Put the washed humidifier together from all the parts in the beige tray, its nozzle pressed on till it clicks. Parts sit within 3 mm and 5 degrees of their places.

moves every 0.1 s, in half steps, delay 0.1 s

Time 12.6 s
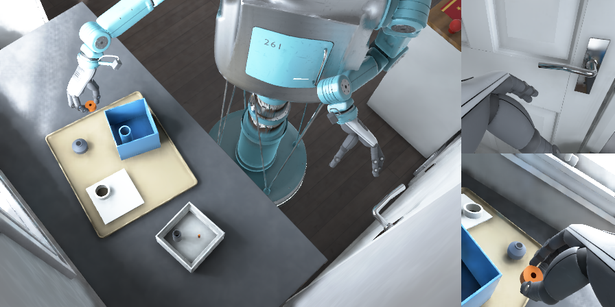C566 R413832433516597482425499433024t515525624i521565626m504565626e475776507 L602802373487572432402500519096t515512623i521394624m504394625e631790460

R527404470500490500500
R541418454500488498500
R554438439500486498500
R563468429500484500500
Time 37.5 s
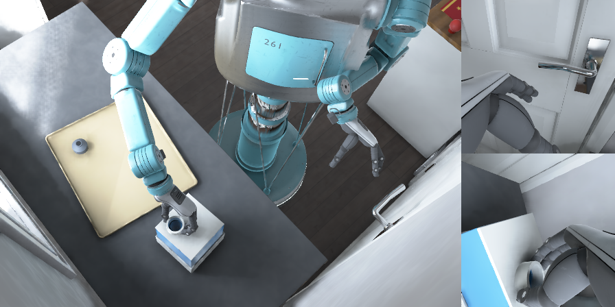C566 R484820336485592463591498458040t515515624i522569626m504570625e450769430 L602802373487572432402500519096t515512623i521394624m504394625e631790460

hold
Rt502518497i499488497m500495498
Rt500499500i500499500m500499500
R500500502i500501500m500501500
Rt500499500i500501500m500502500
R500500500t500499500i500502500m500503500
R500496500t500498500i500503500m500503500
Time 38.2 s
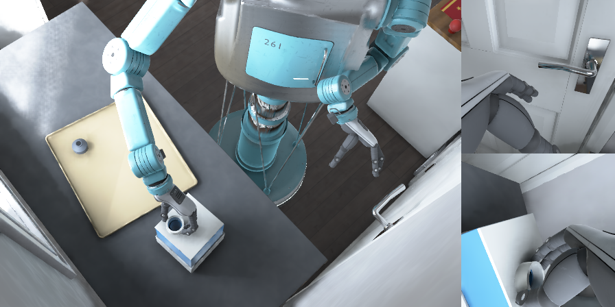C566 R484820337485592464591498458045t515512624i522572626m504573625e449769430 L602802373487572432402500519096t515512623i521394624m504394625e631790460

R500478498t500494499i500512499m500508500
R498458500500502500500t500491499i500516499m500513500
R491436509500506500500t500493500m500513500
R477426521498512500500t500497500
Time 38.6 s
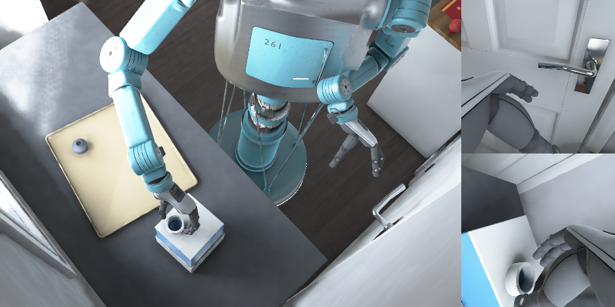C566 R483812337485592464590498456066t515504624i522586625m504585625e447767431 L602802372487572432402500519096t515512623i521394624m504394625e631790460

R453446542498520502500
R432482563500528502500t500501500
R423512569500530502500
R421532569498530502500
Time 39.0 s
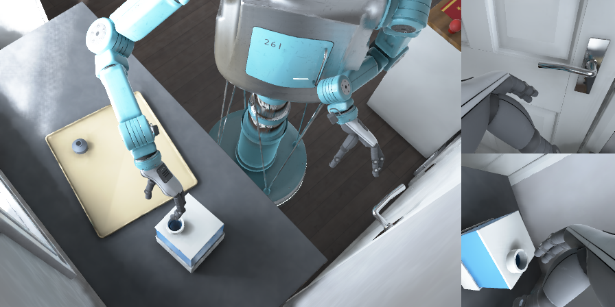C566 R470806349477591466580498441069t515504624i522588625m504588625e437763445 L602802373487572432402500519096t515512623i521394624m504394625e631790460

R423544567498530502500
R423548567500530502500
R423548567500530502500
R426548566500530502500
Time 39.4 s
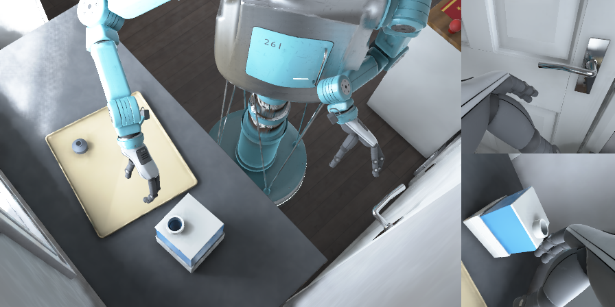C566 R454815364469591471565498424069t515504624i522588625m504588625e432758462 L602802373487572432402500519096t515512623i521394624m504394625e631790460

R426548566500528502500
R423548567499528504500
R423548567499530504500
R424548565499530504500
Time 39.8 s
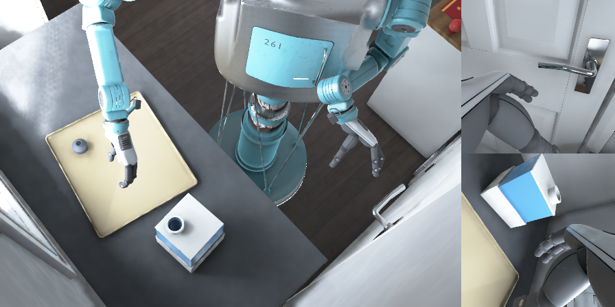C566 R438825379462590478548499412069t515504624i522588625m504588625e431755475 L602802372487572432402500519096t515512623i521394624m504394625e631790460

R424548565500530502500
R423548567502530502500
R423550567501530504500
R424548565499530504500
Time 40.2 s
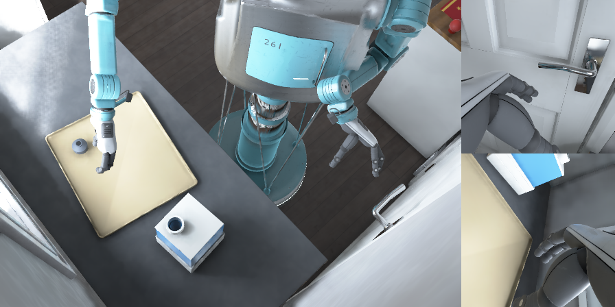C566 R421836393457589487527499404069t515504624i522588625m504588625e436757485 L602802373487572432402500519096t515512623i521394624m504394625e631790460

R426548564499530504500
R430546560502528502500
R446542549502522502500
R463536533500514502500
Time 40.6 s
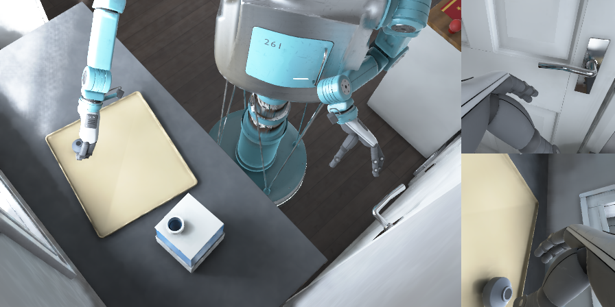C566 R407845407454589496508500400069t515504624i522588625m504588625e441762490 L602802373487572432402500519096t515512623i521394624m504394625e631790460

R482522515500508502500
hold
hold
hold
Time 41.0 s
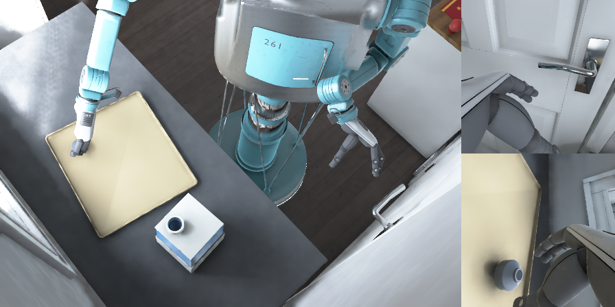C566 R404848409453588498504500400069t515504624i522588625m504588625e443764490 L602802372487572432402500519096t515512623i521394624m504394625e631790460

hold
R500530498t500504500i499495500m500497500
R500558498t500507500i499493500m500495500
R500558500
R500540500t500506500i500494500m500495500
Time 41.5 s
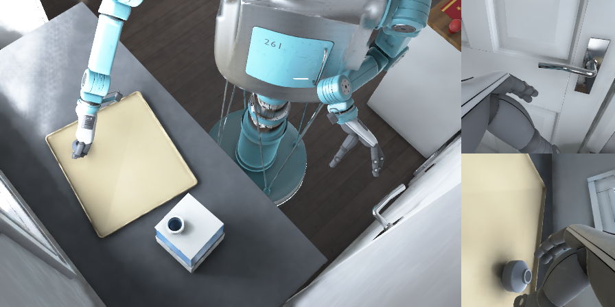C566 R404856409453588498504500400060t515509624i521583625m504585625e446770486 L602802372487572432402500519096t515512623i521394624m504394625e631790460

R500520500t500505500i500495500m500495500
Rt500505500i500495500m500495500
Rt500504500i500496500m500495500
Rt500504500i500496500m500495500
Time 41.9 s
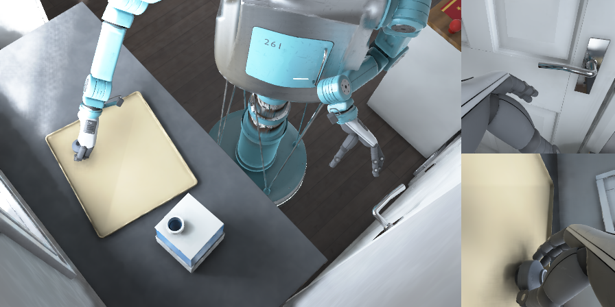C566 R404860408453588498505500400048t515515624i521577625m504579625e447771484 L602802372487572432402500519096t515512623i521394624m504394625e631790460

Rt500504500i500496500m500495500
Rt500499500i500501500m500496500
Rm500496500
Rt500501500i500500501m500501500
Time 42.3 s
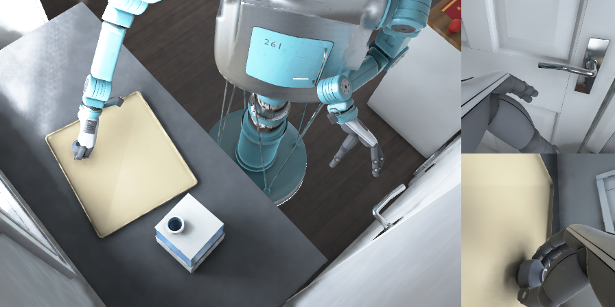C566 R404860408453588498505500400045t515515624i521576625m504574625e446771484 L602802372487572432402500519096t515512623i521394624m504394625e631790460

Rt501515498i500491499m500497499
Rt502529494i500482497m500493498
Rt503535490i499478494m501488497
R500498500t503533490i499478494m501488496
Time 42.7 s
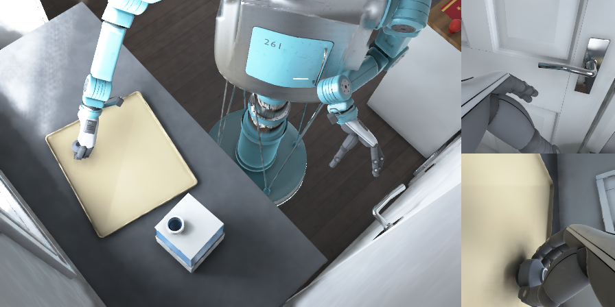C566 R404860409453588498505500400040t515519624i521574625m504574625e446771485 L602802373487572432402500519096t515512623i521394624m504394625e631790460

R500492500t503534489i499476493m501486496
R500482500
R500466500
R500450502
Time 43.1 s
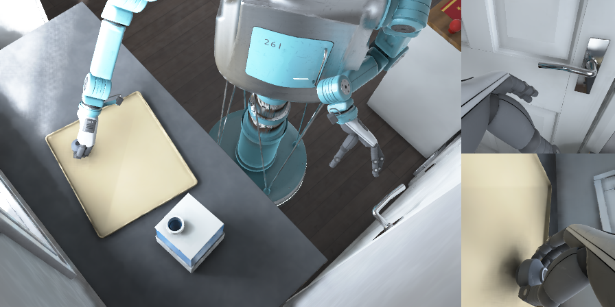C566 R404856409453588498505500400039t515520624i522574625m504574625e445769487 L602802372487572432402500519096t515512623i521394624m504394625e631790460

R500440500
R500442500
R500464500
R500488500
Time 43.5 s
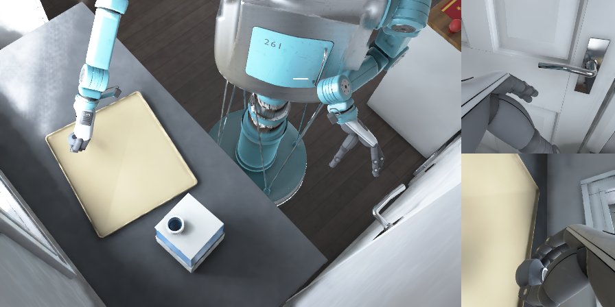C566 R404845409453588498505500400039t515520624i522574625m504574625e442762491 L602802373487572432402500519096t515512623i521394624m504394625e631790460

hold
R500500498500498500500
hold
R500500500
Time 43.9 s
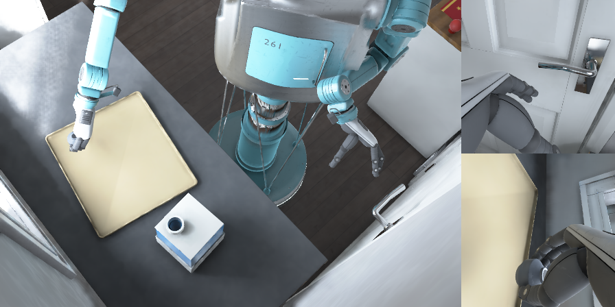C566 R404845408453588497505500400039t515520624i522574625m504574625e442762491 L602802373487572432402500519096t515512623i521394624m504394625e631790460

hold
hold
R500500502
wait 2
R500500500
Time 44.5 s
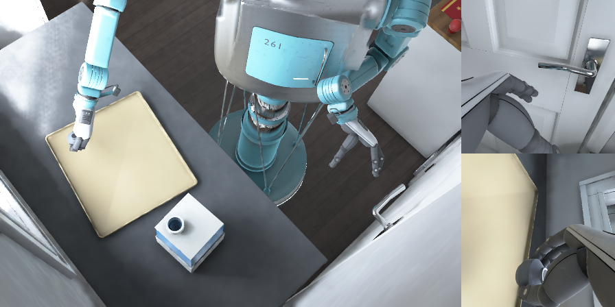C566 R404845409453588497505500400039t515520624i522574625m504574625e442762491 L602802372487572432402500519096t515512623i521394624m504394625e631790460

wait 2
R518490485500492500500
R539478467500482500500
R556468452500474500500
R565462441500468500500
R572458438500466498500
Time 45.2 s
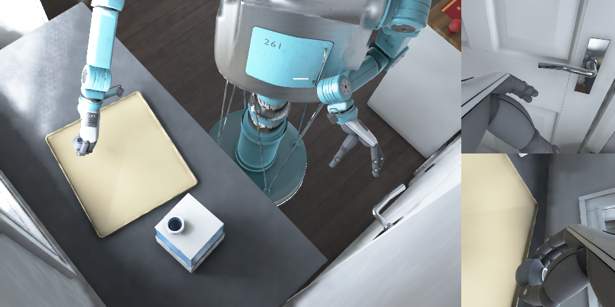C566 R413840401454588491520500402039t515520624i522574625m504574625e437758488 L602802373487572432402500519096t515512623i521394624m504394625e631790460

R574456436500466498500
R574458436500464500500
R572458436500464500500
R572458436500464498500e478482446
